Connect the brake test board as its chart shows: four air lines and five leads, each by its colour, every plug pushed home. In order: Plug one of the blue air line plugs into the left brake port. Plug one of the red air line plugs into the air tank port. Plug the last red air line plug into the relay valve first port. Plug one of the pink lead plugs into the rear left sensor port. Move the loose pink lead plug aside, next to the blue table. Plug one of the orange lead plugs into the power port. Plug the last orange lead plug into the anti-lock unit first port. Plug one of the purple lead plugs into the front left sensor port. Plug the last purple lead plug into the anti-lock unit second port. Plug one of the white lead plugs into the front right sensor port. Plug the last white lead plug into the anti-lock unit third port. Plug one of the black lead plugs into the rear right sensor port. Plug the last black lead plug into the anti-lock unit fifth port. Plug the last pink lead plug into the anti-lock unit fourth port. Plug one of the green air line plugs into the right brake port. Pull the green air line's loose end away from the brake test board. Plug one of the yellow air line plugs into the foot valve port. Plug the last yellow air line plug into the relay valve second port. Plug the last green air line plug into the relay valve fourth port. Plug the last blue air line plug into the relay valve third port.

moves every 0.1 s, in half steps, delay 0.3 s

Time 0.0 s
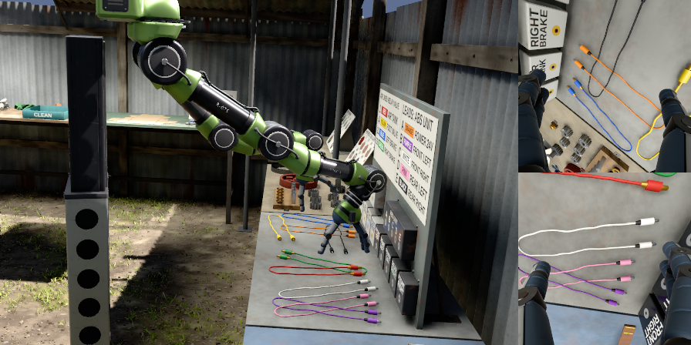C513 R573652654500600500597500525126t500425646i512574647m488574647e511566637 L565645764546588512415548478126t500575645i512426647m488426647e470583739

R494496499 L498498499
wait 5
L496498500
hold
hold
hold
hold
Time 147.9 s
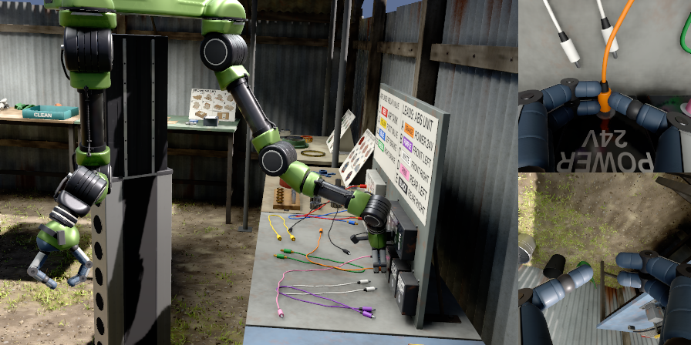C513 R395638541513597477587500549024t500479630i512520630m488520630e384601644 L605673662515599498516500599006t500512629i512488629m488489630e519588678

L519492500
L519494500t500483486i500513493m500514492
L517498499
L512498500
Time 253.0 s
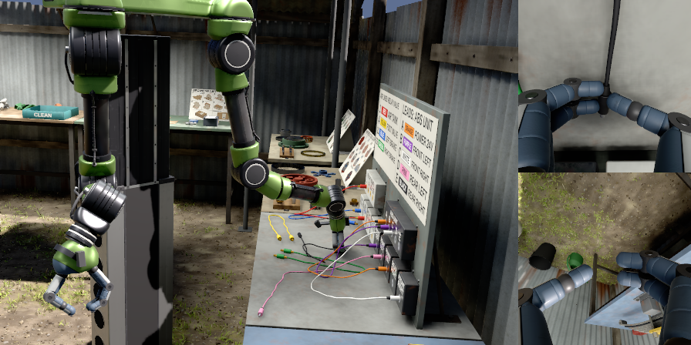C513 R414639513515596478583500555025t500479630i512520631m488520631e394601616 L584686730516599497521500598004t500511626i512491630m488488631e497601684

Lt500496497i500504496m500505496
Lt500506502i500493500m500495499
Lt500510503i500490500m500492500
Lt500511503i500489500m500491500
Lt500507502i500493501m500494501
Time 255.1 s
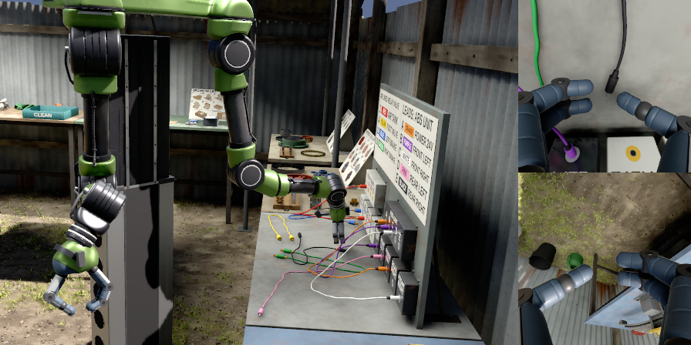C513 R414639513514596478583500555025t500479630i512520631m488520631e394601616 L584676730516599497521500598025t500521630i512480631m488480631e494601682

hold
hold
L506502506500514500500
L513504510500528500500
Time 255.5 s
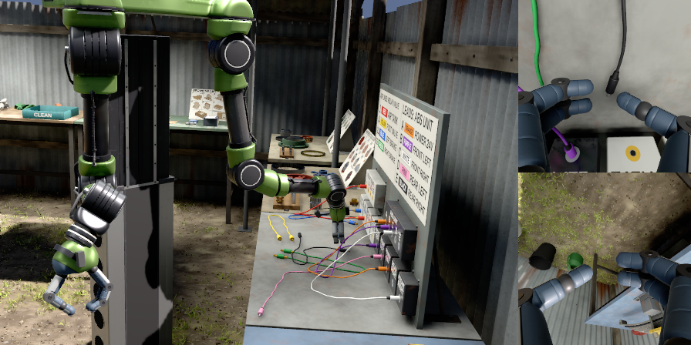C513 R414639513515596478583500555025t500479630i512520631m488520631e394601616 L584676730516599497521500598025t500521630i512480631m488480631e494601682

L517504515500538500500
L515502514501538498500
L510500511501526498500
L503500507
hold
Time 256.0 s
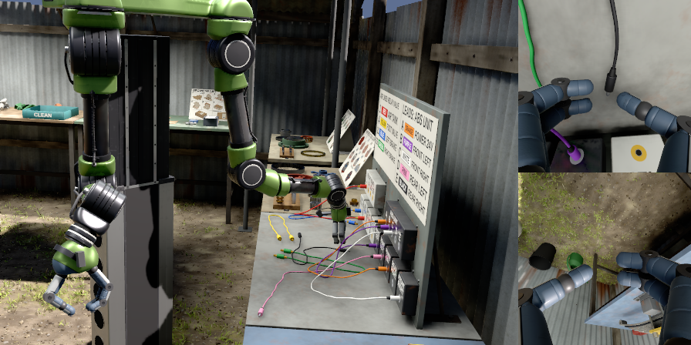C513 R413639513515596478583500555025t500479630i512520631m488520631e394601616 L585676731515599495533500594025t500521630i512480631m488480631e495601683

hold
hold
L497518501498498499500
L496540500497496501500
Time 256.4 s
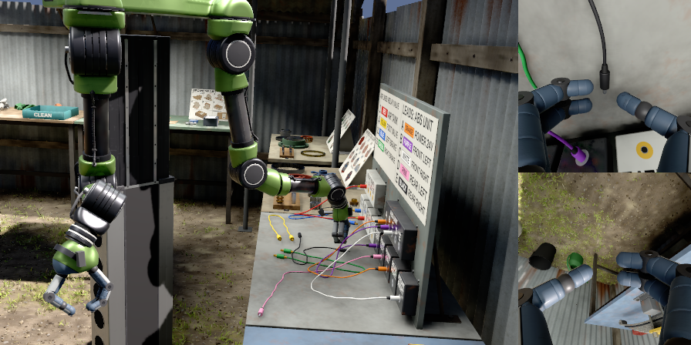C513 R414639513515596478583500555025t500479630i512520631m488520631e394601616 L587677733515599494543499590025t500521630i512480631m488480631e496601684

L494554501
L494554501
L496536502
hold
hold
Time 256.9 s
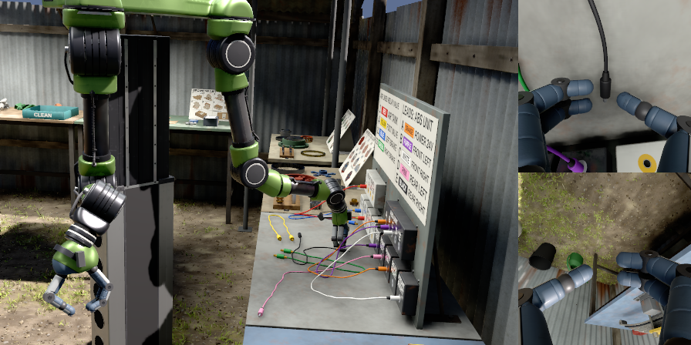C513 R413639513515596478583500555025t500479630i512520631m488520631e394601616 L586682733514599493542501591025t500521630i512480631m488480631e497601685

Lm500500499
hold
Li500499500
Lt500495500i500505500m500505500
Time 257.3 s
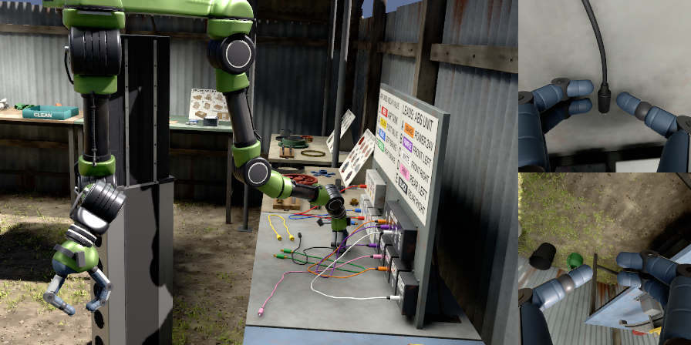C513 R413639513515596478583500555025t500479630i512520631m488520631e394601616 L586686733515599493542500591024t500521629i512480631m488480631e499600686

hold
Lt500495500
Lt500495500i500505500m500505500
Lt500495500i500505500m500505500
Lt500496500m500505500
